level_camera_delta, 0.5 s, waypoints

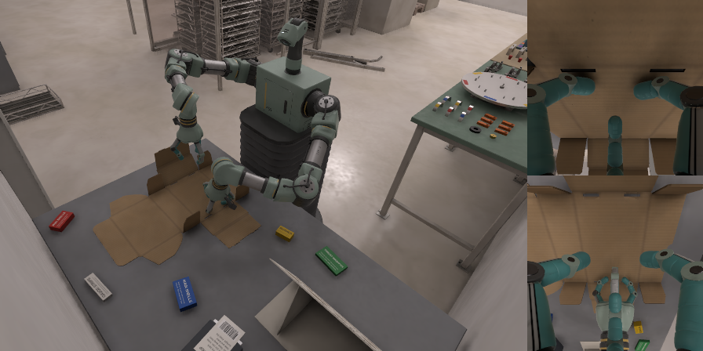R -232 801 987, 0 100 0, 97 0 23, 65, tips 0 -41 142, 35 20 143, -35 20 142. L -150 962 900, -23 94 25, -31 17 -94, 49, tips 0 32 134, 32 -15 136, -26 -15 133. Base. Camera 976, 3 67 74, 100 -5 0

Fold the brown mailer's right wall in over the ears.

R501499500500500500501t500500500i500500500m500500500 L486412487510463491499t500500498i496499496m498499500 B500500500
